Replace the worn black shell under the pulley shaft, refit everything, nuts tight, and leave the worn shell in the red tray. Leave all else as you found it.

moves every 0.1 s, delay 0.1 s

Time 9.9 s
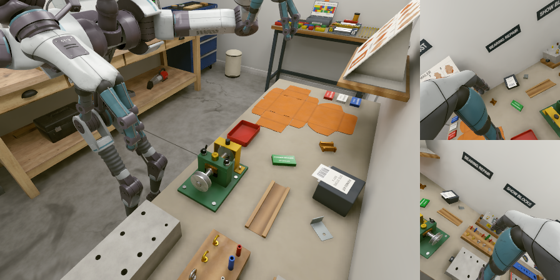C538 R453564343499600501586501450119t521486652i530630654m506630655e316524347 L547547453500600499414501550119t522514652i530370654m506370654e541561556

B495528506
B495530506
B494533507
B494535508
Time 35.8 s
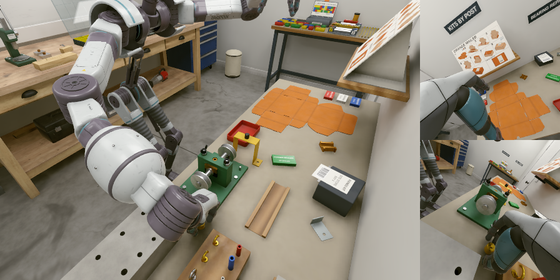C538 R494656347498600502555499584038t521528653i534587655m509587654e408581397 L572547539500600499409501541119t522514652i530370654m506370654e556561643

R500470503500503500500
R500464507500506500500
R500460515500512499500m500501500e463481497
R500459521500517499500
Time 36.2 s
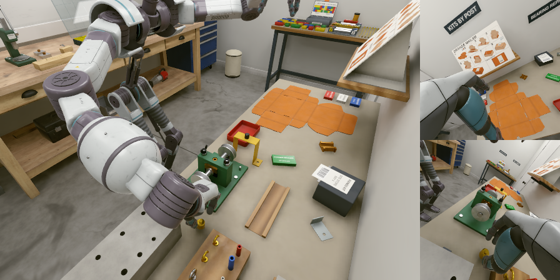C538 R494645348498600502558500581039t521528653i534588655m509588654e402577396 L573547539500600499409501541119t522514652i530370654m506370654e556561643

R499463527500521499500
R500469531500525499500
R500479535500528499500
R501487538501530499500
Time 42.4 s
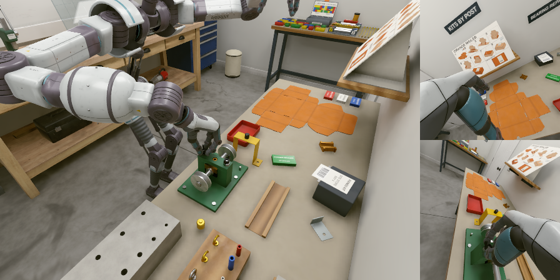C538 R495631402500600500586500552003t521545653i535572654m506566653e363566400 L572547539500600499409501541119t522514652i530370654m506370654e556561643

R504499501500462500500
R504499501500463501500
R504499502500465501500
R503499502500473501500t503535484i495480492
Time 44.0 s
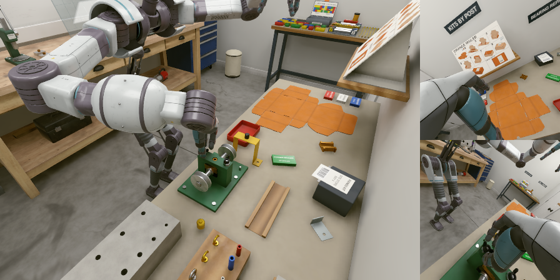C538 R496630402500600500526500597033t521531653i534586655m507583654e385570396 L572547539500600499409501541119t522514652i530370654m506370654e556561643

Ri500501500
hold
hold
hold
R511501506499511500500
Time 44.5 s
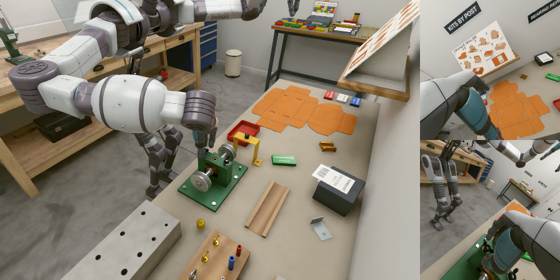C538 R496631402500600500526500597040t521528653i534588655m509588654e385570396 L572547539500600499409501541119t522514652i530370654m506370654e556561643

R521501513499521500500
R521500517500522500500
R515499518500517500500
R505500519500510499500t500503500
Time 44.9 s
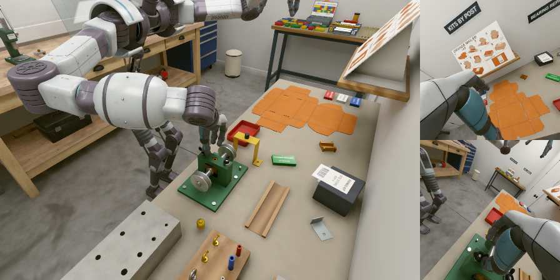C538 R502631407499600500547501588043t522525653i534588655m509589654e384571396 L572547539500600499409501541119t522514652i530370654m506370654e556561642

R495500520t501505500
R486500515
R480499508t504504500
R478500498
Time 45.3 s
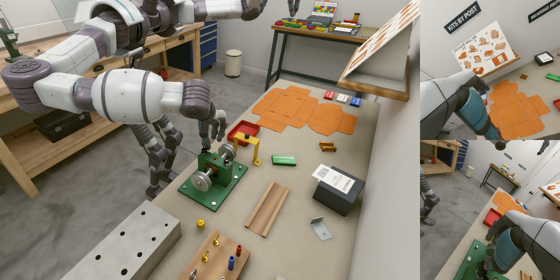C538 R501631414500600499554501584039t518529653i534588655m509589654e380570396 L573547539500600499409501541119t522514652i530370654m506370654e556561643

R480501489t505500501
R488501482t504497501
R497501478t503495501e499496500
R507501480t500495501
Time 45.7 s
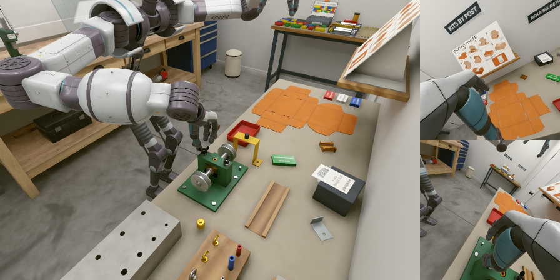C538 R494630410500600499554500584036t524532653i534588655m509589654e374569398 L572547540500600499409501541119t522514652i530370654m506370654e556561643

R515500485t498495501
R520500494t497496500
R522500503t495498500
R517500513t494500499
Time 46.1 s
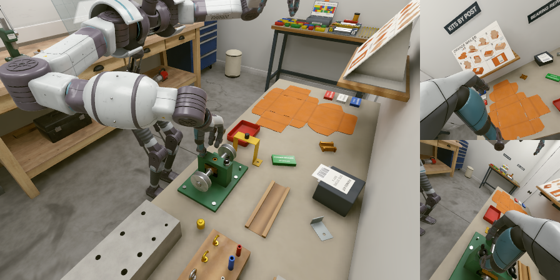C538 R500631405500600500555500584044t525524654i534588655m509589654e379569397 L572547539500600499409501541119t522514652i530370654m506370654e556561642

R511500519t495503499
R501499521t497505499
R492499520t500507499
R483499513t502507499
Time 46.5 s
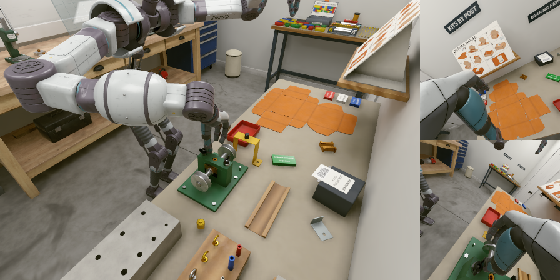C538 R504631412500600499554501584044t517524653i534588655m509589654e383570396 L573547539500600499409501541119t522514652i530370654m506370654e556561643

R478500506t504506500
R479500496t505503500
R482500487t506500501
R490500480t505497501
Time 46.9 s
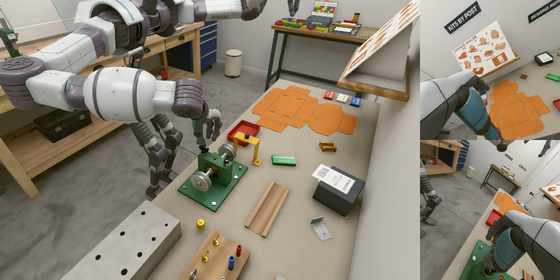C538 R496630413500600499554501584035t519533652i534588655m509589654e376569397 L572547540500600499409501541119t522514652i530370654m506370654e556561643

R499501477t503495501
R510501481t501494501
R518501487
R521501497t497495500e520502497
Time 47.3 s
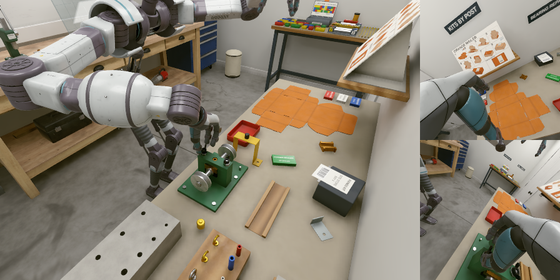C538 R497630405500600500555500584039t526528653i534588655m509589654e375569397 L572547539500600499409501541119t522514652i530370654m506370654e556561643

R521500506t495498500e519500497
R516499514t495501499
R508500520t495504499
R498498521t497506499
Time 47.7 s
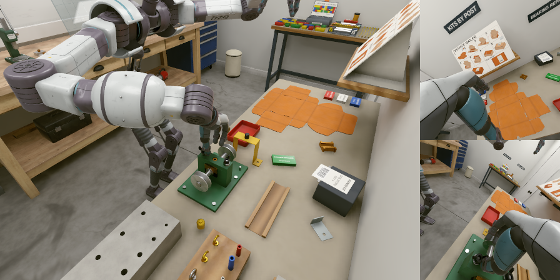C538 R504631408499600500555501584046t521522654i534588655m509589654e383570396 L573547539500600499409500541119t522514652i530370654m506370654e556561642

R489499519t500507499
R482499512t502507500
R478500504t505505500
R479500493t506503501
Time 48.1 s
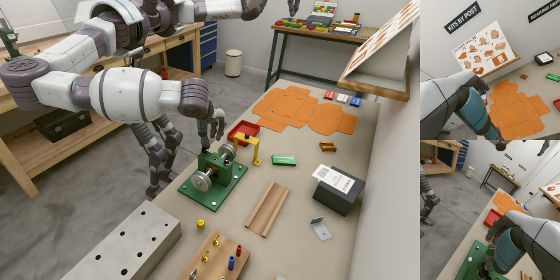C538 R501630414500600499554501584040t516528652i534588655m509589654e379569397 L573547539500600499409501541119t522514652i530370654m506370654e556561643

R484501485t507499501
R493501479t505496501
R502501478t503494501
R512500483t500494501
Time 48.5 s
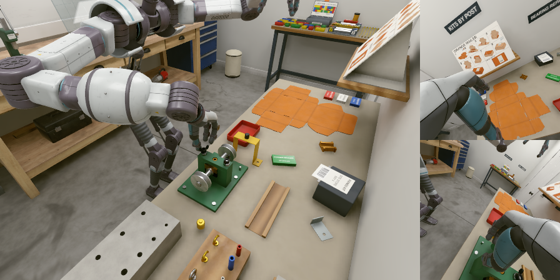C538 R494630408500600499554500584036t525532653i534588655m509589654e374568397 L572547540500600499409501541119t522514652i530370654m506370654e556561643

R519500490t498494500
R521500500t497497500
R519500508t497499500e516500498
R512500516t498501500e509499499
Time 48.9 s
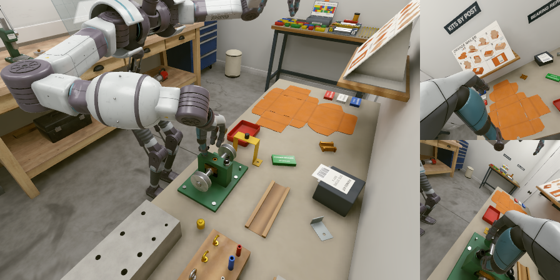C538 R502630405500600500554500584042t523525653i534588655m509589654e381570396 L573547539500600499409501541119t522514652i530370654m506370654e556561642

R505499520e501499500
R494501520t500502500e492500501
R487499515e485497502
R481500508e482494502
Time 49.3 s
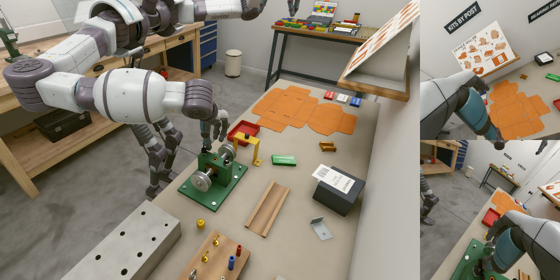C538 R503630413500600499555501584041t521527654i534588655m509589654e382570396 L573547539500600499409501541119t522514652i530370654m506370654e556561643

R480500500e480495503
R482500490
R488499483
R496502480
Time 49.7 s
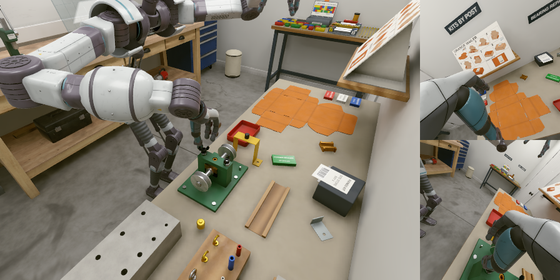C538 R495630411500600499555500584040t522528654i534588655m509589654e374568397 L572546539500600499409501541119t522514652i530370654m506370654e556561643

R505501481
R509500485
R508500490
R503500491
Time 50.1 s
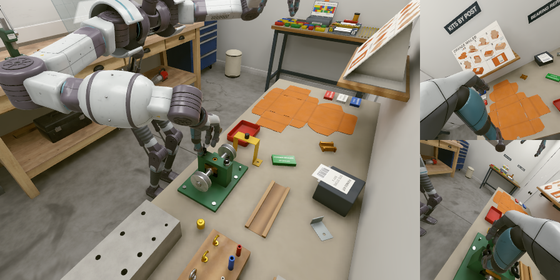C538 R496630405500600500554500584040t522528654i534588655m509589654e376568397 L572547539500600499409501541119t522514652i530370654m506370654e556561643

R498500490
R494499495
R492499501
R495499503
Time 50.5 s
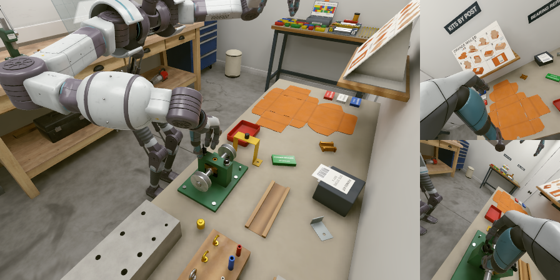C538 R496630402500600500554500584040t522528654i534588655m509589654e376568397 L572547539500600499409501541119t522514652i530370654m506370654e556561643

hold
hold
hold
R500500500500505500500
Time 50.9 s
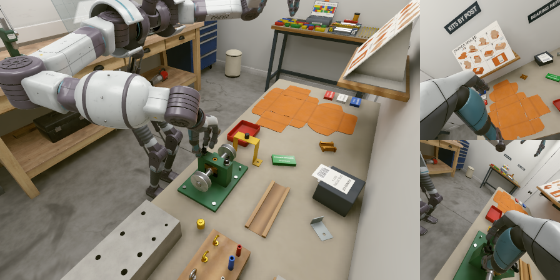C538 R495630402500600500554500584040t522528654i534588655m509589654e375568397 L572547539500600499409501541119t522514652i530370654m506370654e556561643

R500500500500510500500
R499500500500515500500
R499500501500520500500
R499501501500523500500
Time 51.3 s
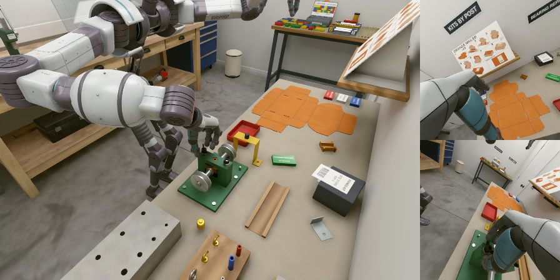C538 R495630402499600500565501576040t522528654i534588655m509589654e372568398 L572547539500600499409501541119t522514652i530370654m506370654e556561643

R500501501501524499500
R500501500500524499500
R500501500500524499500
R500500500500521499500
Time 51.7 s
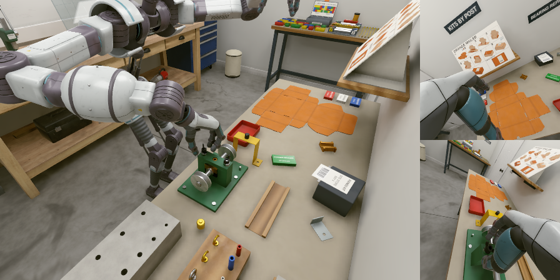C538 R495630403499600500589501545040t522528654i534588655m509589654e363566400 L572547539500600499409501541119t522514652i530370654m506370654e556561643

R500500500500517499500
R500500500500511499500
R500501501500507499500t500502500i500498500m500499500
R499501500500504500500t500506500i500495500m500496500
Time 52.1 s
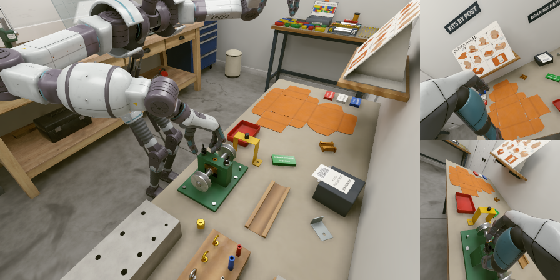C538 R495630403500600500597500526040t522528654i534588655m509589654e359564401 L572547539500600499409501541119t522514652i530370654m506370654e556561643

Ri500495500
Rt500505500i500495500m500496500
Rt500505500i500495500m500496500
Ri500495500m500496500
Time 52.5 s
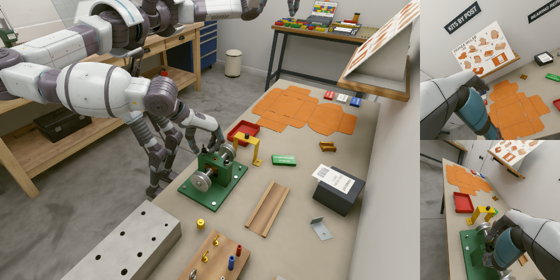C538 R495630403500600500597500522029t522534654i534583655m509584654e358564402 L572547539500600499409501541119t522514652i530370654m506370654e556561643

Rt499505500i500495500m500496500
Rt499505500i500495500m500496500
Rt500505500i500495500m500496500
Rt500505500i500495500m500496500
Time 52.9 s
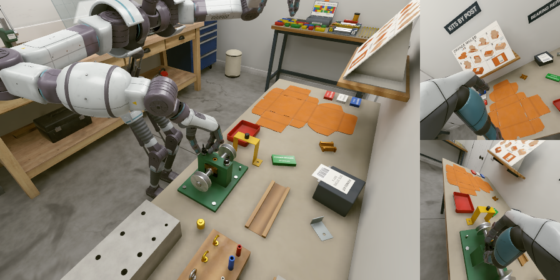C538 R495630403500600500597500522018t521540654i534576655m509579654e358564402 L572547539500600499409501541119t522514652i530370654m506370654e556561643

Rt500505500i500494500m500496500
Rt500500499i500494500m500496501
Ri500494499m500496500
R501500500i500500499m500495500
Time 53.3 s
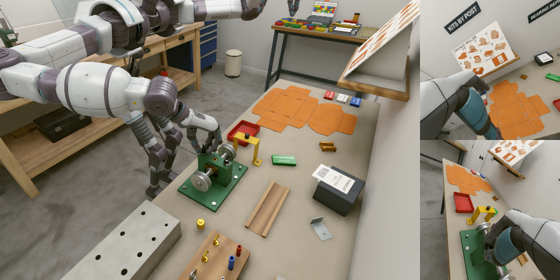C538 R495630403500600500597500522011t521542654i534572655m509575654e358564402 L572547539500600499409501541119t522514652i530370654m506370654e556561643

Rm500494500
Rt501500500m500498500
Rt500505499i499497500m500499499
Rt500508498i499495499m500499498
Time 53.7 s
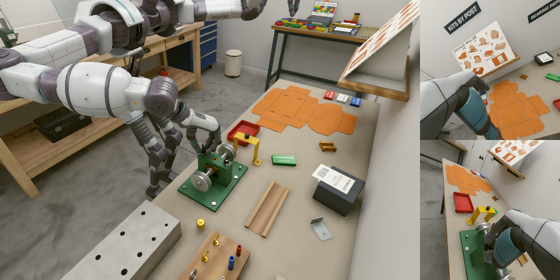C538 R495630403500600500597500522010t522540653i534571654m509571655e358564402 L573547539500600499409501541119t522514652i530370654m506370654e556561643

Rt500506498
Rt500506498m500497498
Rt500507498i499496499
Rt500508498m500496498
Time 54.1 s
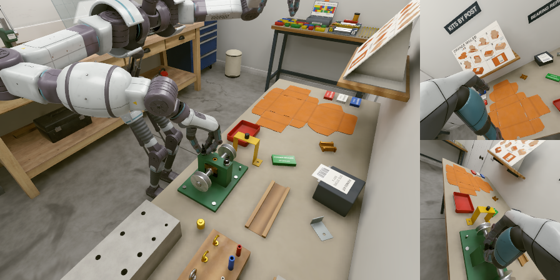C538 R495630403500600500597500522008t521542652i534569654m509572654e358564402 L572547539500600499409501541119t522514652i530370654m506370654e556561643

hold
R500500500500498500500i499495498
R500500500500491500500t501508498
R500500500500482500500
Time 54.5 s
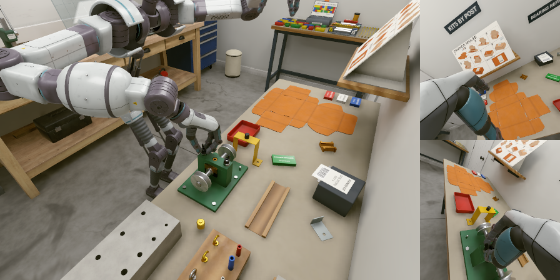C538 R495630403500600500597500525008t521542652i534569654m509571654e358564402 L572547539500600499409501541119t522514652i530370654m506370654e556561643

R500500499500478500500t501509498i499496499
R501500500500477500500t501510497i499495498m499495498
R501500500500477501500t501511497
R500499500500476501500t501511497i499494498m499494498e521503494
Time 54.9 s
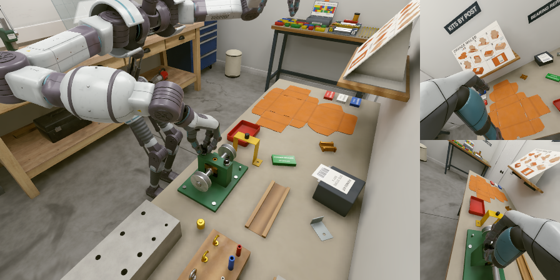C538 R495630403500600500584500554007t521542653i534569654m509571654e363566400 L572547539500600499409501541119t522514652i530370654m506370654e556561643

R500499500500477500500
R501499500500477500500t501511497
R500501500500477501500
R501500500500478501500
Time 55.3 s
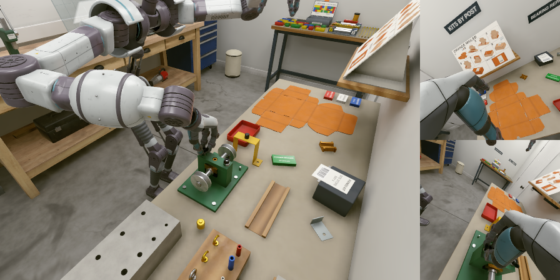C538 R495630403501600500561499579006t521543653i534568654m508571654e371567398 L572547539500600499409501541119t522514652i530370654m506370654e556561643

R501498500500486501500
R501496500
R500494501
R500493501
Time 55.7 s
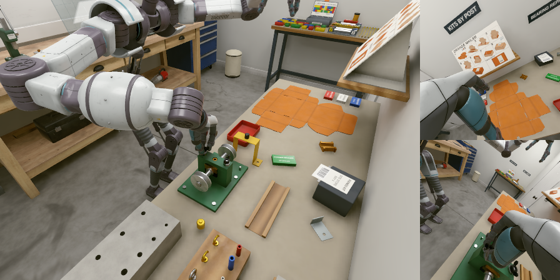C538 R495629402500600501547499588006t521543653i534568654m508571654e377569397 L573547539500600499409501541119t522514652i530370654m506370654e556561643

R500491500
R500490499
R500490500
R500490500
